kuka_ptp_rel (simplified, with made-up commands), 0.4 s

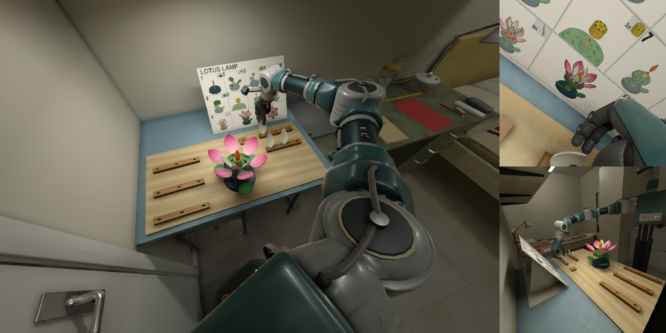R joints 77 63 -88 63 82 -63 22, 578 -482 88, -33 9 -94, 88 -31 -35, 19, tips 15 30 125, 24 64 125, 6 64 125, -10 40 66, -21 39 60. Torso joints 734. Base. Head -37 55. Camera 111 -50 624, 45 -34 -82, -61 -79 0

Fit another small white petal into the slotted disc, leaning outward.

PTP_REL {A1 1.96, A2 0.30, A3 -3.73, A4 0.54, A5 1.47, A6 1.32, A7 0.47}
GRIP(19.4)
SET_torso({t1 -2.5})
